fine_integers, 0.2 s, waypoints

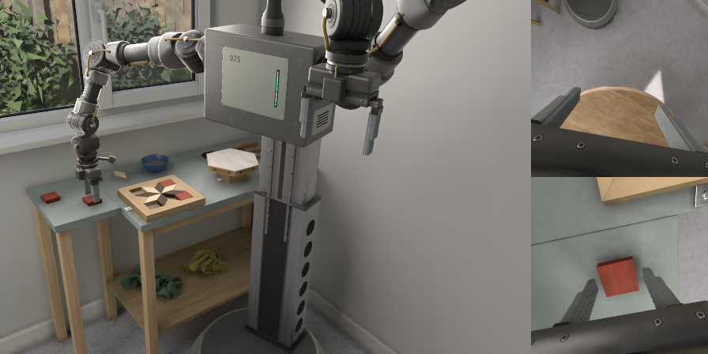R 219 -643 31, 0 0 -100, 26 97 0, 67. L 466 403 603, 0 0 -100, 0 100 0, 110. Base. Camera 1190 710 892, -77 -47 -43, -55 83 6
21856,-64321,3134,-4093,-31112,-52,6667,46609,40342,60279,1,31414,4,11000,0,0,0

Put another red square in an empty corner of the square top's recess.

21981,-64529,2537,-4010,-31132,29,6667,46560,40401,60281,9,31409,0,11000,-1,0,2
